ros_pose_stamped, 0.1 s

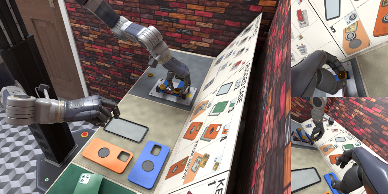R 437 -140 143, 39 35 -85, 63 56 53, 37, tips 15 20 125, 24 73 125, 6 73 125, -10 40 66, -21 39 59. L 560 171 68, -1 0 -100, -97 -24 1, 18, tips 15 -30 124, 24 -63 125, 6 -62 124, -9 -41 57, -21 -41 52. Base. Camera 755 -508 635, -34 67 -66, 91 42 -3
right_pose: {position: {x: 0.4365, y: -0.1396, z: 0.1428}, orientation: {x: 0.393, y: 0.877, z: 0.251, w: 0.112}}
right_gripper: {position: 0.0374}
right_thumb: {thumb_x: 0.0152, thumb_y: 0.0202, thumb_z: 0.1247}
right_index: {index_x: 0.0237, index_y: 0.0727, index_z: 0.1252}
right_middle: {middle_x: 0.0060, middle_y: 0.0726, middle_z: 0.1252}
right_ring: {ring_x: -0.0097, ring_y: 0.0401, ring_z: 0.0664}
right_little: {little_x: -0.0210, little_y: 0.0387, little_z: 0.0594}
left_pose: {position: {x: 0.5597, y: 0.1707, z: 0.0675}, orientation: {x: 0.788, y: -0.616, z: -0.004, w: 0.003}}
left_gripper: {position: 0.0177}
left_thumb: {thumb_x: 0.0153, thumb_y: -0.0298, thumb_z: 0.1241}
left_index: {index_x: 0.0239, index_y: -0.0632, index_z: 0.1253}
left_middle: {middle_x: 0.0056, middle_y: -0.0618, middle_z: 0.1244}
left_ring: {ring_x: -0.0094, ring_y: -0.0408, ring_z: 0.0571}
left_little: {little_x: -0.0214, little_y: -0.0407, little_z: 0.0521}
base: {forward: 0.0000, left: 0.0000, turn_left: 0.000}

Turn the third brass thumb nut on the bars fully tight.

right_pose: {position: {x: 0.4366, y: -0.1395, z: 0.1425}, orientation: {x: 0.394, y: 0.877, z: 0.251, w: 0.111}}
right_gripper: {position: 0.0371}
right_thumb: {thumb_x: 0.0153, thumb_y: 0.0203, thumb_z: 0.1247}
right_middle: {middle_x: 0.0060, middle_y: 0.0727, middle_z: 0.1251}
right_ring: {ring_x: -0.0098, ring_y: 0.0409, ring_z: 0.0660}
right_little: {little_x: -0.0207, little_y: 0.0388, little_z: 0.0594}
left_pose: {position: {x: 0.5605, y: 0.1701, z: 0.0679}, orientation: {x: 0.626, y: -0.780, z: 0.000, w: 0.002}}
left_gripper: {position: 0.0028}
left_thumb: {thumb_x: 0.0172, thumb_y: -0.0492, thumb_z: 0.1176}
left_index: {index_x: 0.0225, index_y: -0.0536, index_z: 0.1222}
left_middle: {middle_x: 0.0055, middle_y: -0.0543, middle_z: 0.1213}
left_ring: {ring_x: -0.0100, ring_y: -0.0413, ring_z: 0.0565}
left_little: {little_x: -0.0214, little_y: -0.0416, little_z: 0.0512}
